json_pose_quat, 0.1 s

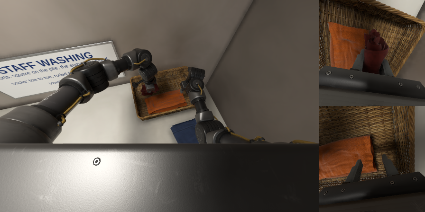R 596 -182 110, 19 6 -98, 28 -96 0, 52. L 590 71 142, 19 6 -98, 94 28 20, 33. Base. Head 0 63. Camera 113 0 817, 45 0 -89, 0 -100 0
{"right": {"position": [0.596, -0.182, 0.110], "rotation": [0.015, -0.984, -0.143, -0.100], "gripper": 0.052}, "left": {"position": [0.590, 0.071, 0.142], "rotation": [0.059, 0.594, 0.798, 0.083], "gripper": 0.033}, "base": [0.000, 0.000, 0.000], "head": [0.000, 1.099]}

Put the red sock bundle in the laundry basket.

{"right": {"position": [0.596, -0.183, 0.110]}, "left": {"position": [0.596, 0.071, 0.125], "rotation": [0.060, 0.594, 0.798, 0.084]}, "head": [-0.002, 1.098]}
